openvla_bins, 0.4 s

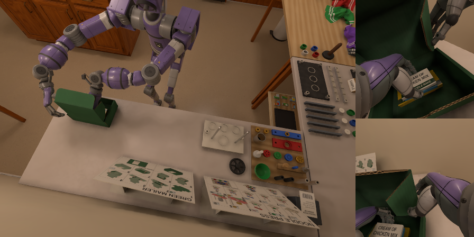R -622 -50 943, 61 56 56, -31 82 -48, 48, tips 14 17 124, 21 79 125, 4 80 125, -13 80 121. L -518 -57 1037, -28 40 87, 19 -87 46, 51, tips 16 -13 125, 21 -79 126, 4 -79 125, -12 -78 121. Base. Camera 1826, 5 -41 -91

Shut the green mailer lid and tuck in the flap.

129 128 128 128 130 127 137 128 121 129 128 130 129 128 129 129 128 128 128 128 128 128 128 128 128 96 128 128 128 128 128 128 128 128 128 128 128 128 128 128 128
